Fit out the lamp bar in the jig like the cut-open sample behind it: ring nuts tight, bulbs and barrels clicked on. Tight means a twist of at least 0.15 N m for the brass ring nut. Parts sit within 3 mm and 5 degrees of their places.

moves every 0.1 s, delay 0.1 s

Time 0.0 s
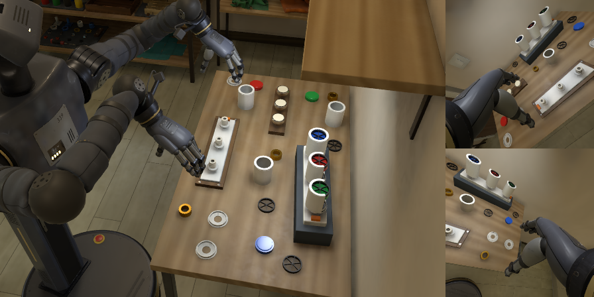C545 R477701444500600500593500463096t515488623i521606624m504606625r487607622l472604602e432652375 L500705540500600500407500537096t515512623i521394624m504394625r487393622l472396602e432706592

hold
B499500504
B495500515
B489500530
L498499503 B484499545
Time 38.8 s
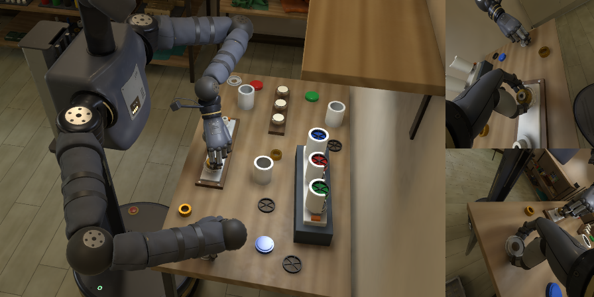C545 R493762420499600501452499588045t515514624i524574625m506574625r490543556l478542551e440690372 L495750490501600499471501596033t515478624i524430626m506431625r490460566l479461560e516696590

L500501500501518500500t501483496i499508498m500506497r500500498l500500498e501483503
L500501501501532500500t502474493i498512497m499510496r500500497l501500497
L501500500500537500500t501479495i499509498m500509497l501500497
L501500500500537501500t501478493i498511497m500511496r500500497l501499497
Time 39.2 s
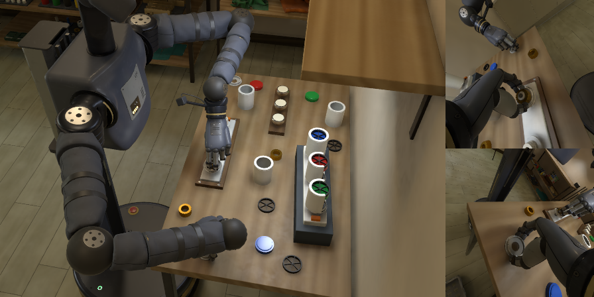C545 R493762420499600501452499588045t515514624i525574625m506574625r490543556l478542551e440690372 L495750490501600500502500600029t516475624i524431625m506431625r490460563l479461558e516690591

L501500499500537500500t501476493i498513497m500512496r500500497
L501500499500538500500t501474491i498514496m499513495l500500498e503515487
L501500499500544500500r500499497l500500498e503532482
L500500500500547501500t501479493i499511497m500510496r500500498
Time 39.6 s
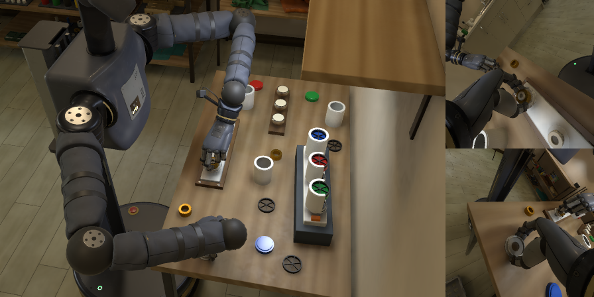C545 R493762420499600501452499588045t515514624i525574625m506574625r490543556l478542551e440690372 L496750490501600500554499584029t516475624i524431625m506431625r490460560l479461555e518688587

L500499500500533501500t500492498i500504499m501504499r500499500l501500500
L500499499500512500500t500501500i500499500m501500500r500500502l500500501
L500499500500484499500t500502500i500498500m500498500
L500499500500463500500t500503500i499497500m500497500l500500501
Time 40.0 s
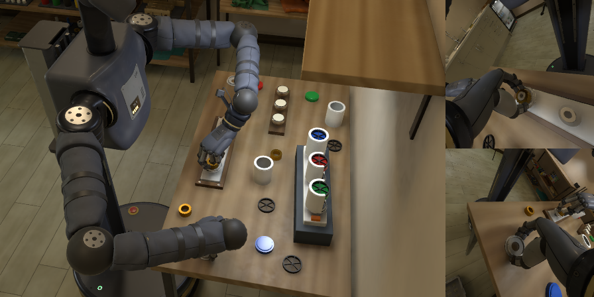C545 R493762420499600501452499588045t515514624i525574626m506574625r490543556l478542551e440690372 L495750490500600500580500560032t516477624i524430625m506430625r490460560l479460555e519696580

L501500500500455500500t500503500i500496500m500496500e495484527
L501500500500457500500
L499500500500460500500t500502500i500499500e495501515
L499500499500460501500r500500501l501500501e492530512
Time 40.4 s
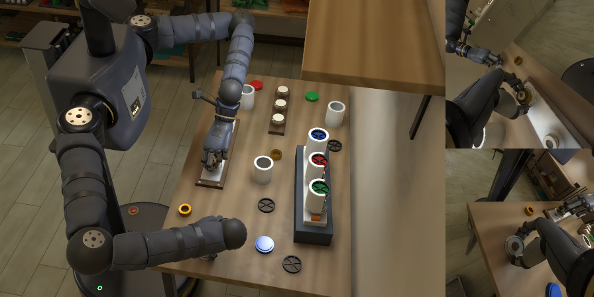C545 R493762420499600501452499588045t515514625i525574626m506574625r490543556l478542551e439691372 L496750490501600500530500595039t516480624i524426625m506426625r490460561l478460555e517690589

L499501500500457501500r500500502l500500502e489552504
L501500500499460500500t499495500i500505500m500505500r500500505l500500504e488553496
L502500499499475499500t499496500
Lt500496500i500505500m500505500
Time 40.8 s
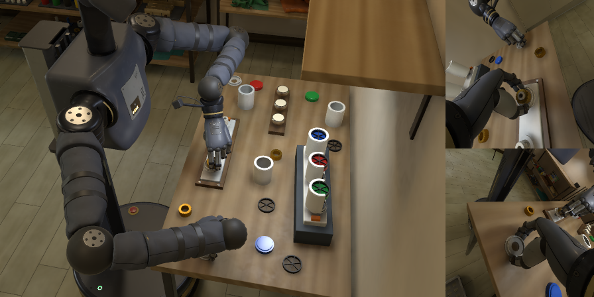C545 R493762420499600501452499588045t515514625i525574626m506574625r490543556l478542551e440690372 L495750490500600499474501597035t515478624i524428625m506428625r490460564l478461558e513707591

Rt503515498i498492498 Lt500497500i500502500m500499500
L500501500501506500500t501493499i500503499m500503499r500500499
L499501500501522500500t502483496i499508498m500508497r500500497l501500498
L499501500501537500500t502474491i498514496m499513495e504479505
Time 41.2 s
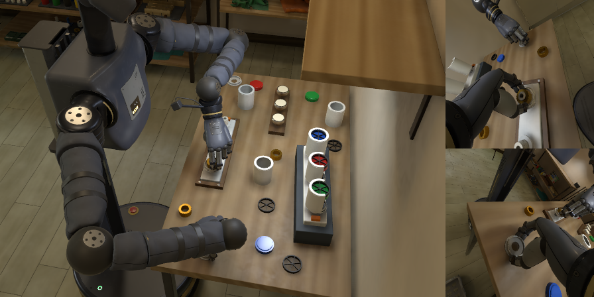C545 R493762420499600501452499588045t515514624i524574625m506574625r490543556l478542551e440690372 L495750490500600500478500597031t515476624i524430625m506430625r490460566l478461559e513709591

L500500500500543500500t502474491r500500497l501500497
L500500500500544500500t502474492i498516496m500513496r500500497
L500500499500537500500t500475492r500500497l500500498
L499500500500520501500t497475492r500500497l500500498
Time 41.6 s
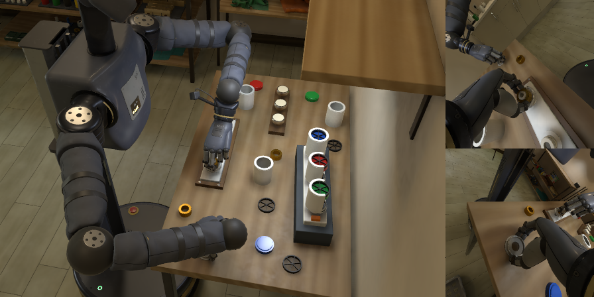C545 R493762420499600501452499588045t516514624i524574625m506574625r490543556l478542551e440690372 L496750490501600500537500593028t521474624i523429625m505433625r490460562l479460556e515701591

L497500501500507501500t493475491m501510496r500500497l500500498
hold
Lt491475491r500499497l500499498
R499499499 Lt496486496i500510498m500506498r500500499l500500499
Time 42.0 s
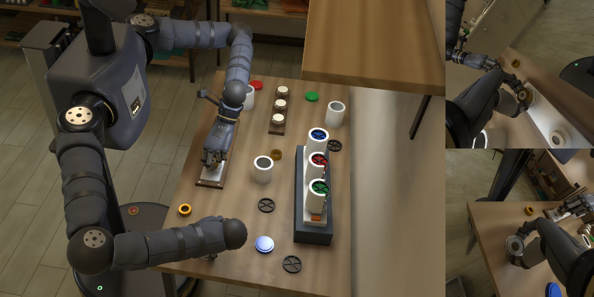C545 R493762420499600501452499588045t516514624i524574625m506574625r490543556l478542551e440690372 L496750490500600499546501589028t520474624i523429625m506433625r490460559l479460554e515701589

R499492500 Lt501499500i500501500m500501500r500500501l500500501
R500487502 L498499501t502501500i500498500m500499500
R500486506t500515498 Lt502502500i499497500m500497500
R500489510 L499495502t501503500i500496500m500496500
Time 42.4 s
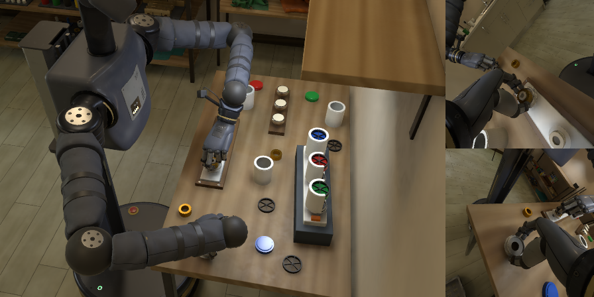C545 R493758420499600501452498588045t517514624i524574625m506574625r490543556l478542551e439690372 L496750490500600499547500588032t520477624i523428626m505432625r491460559l478460554e515701589

R501491514501501500500 L499487503t499506500i500494500m500493500r500500501l500500501
R502492519 L500483505t497505500i501497500m501493500r500500502l501501502
R502492526500501500500 L502487509500499499500t496504500m501495500l501501503
R503491531500502500500 L503493517500498500500t496506500i501496500m501494500r500500502
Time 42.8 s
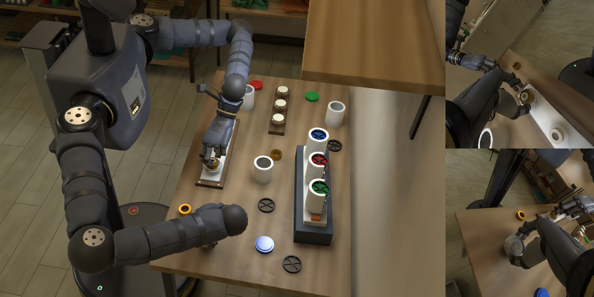C545 R493754427499600502453498588045t516514624i524574625m506574625r490543556l478542551e440689372 L496745491500600500547500588043t519482624i523423626m506424625r491460561l479461556e515699590

R503489536500502500500t499515498e516496505 L504496528500498500500t497510500i500491500m500491500r500500502l500500502
R503488538500502500500e518496506 L506498539500497500500l500500502
R503489539500502500500e521497508 L507499549500497500500r500500502
R503489538500502500500e522496509 L508500554500497501500r500500502
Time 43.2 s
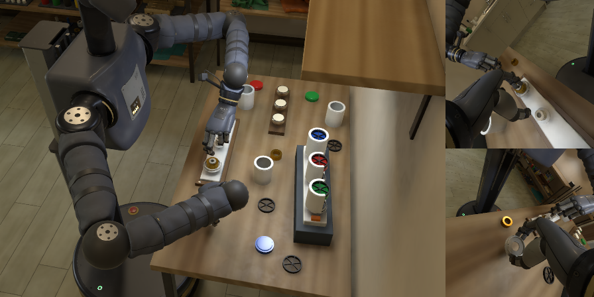C545 R495750442499600502456498590045t515514624i524574625m506574625r490543556l478542551e447688375 L498743504501600499543500590061t516491624i523415626m506415625r491460563l479461558e510697602

R503489538500502500500 L509500554500496501500l500500501e462490550
R503489538501502500500 L509500554500496500500r499500502
R503489538501502500500 L508500554500496500500
R503489538500502500500 L508501554501497500500
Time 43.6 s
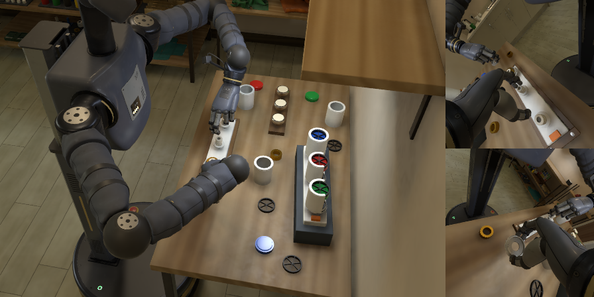C545 R496745459499600502458498591045t515514624i524574625m506574625r490543556l478542551e457686379 L501743528500600498538501592063t515492624i523414626m506414625r490460565l479461560e494694623

R503489538500502499500 L508501554501497500500
R504489537501502499500 L509501554500496501500
R503489537501502500500e525493518 L509502554500496501500
R503489537500502500500e526490522 L509504554500496500500
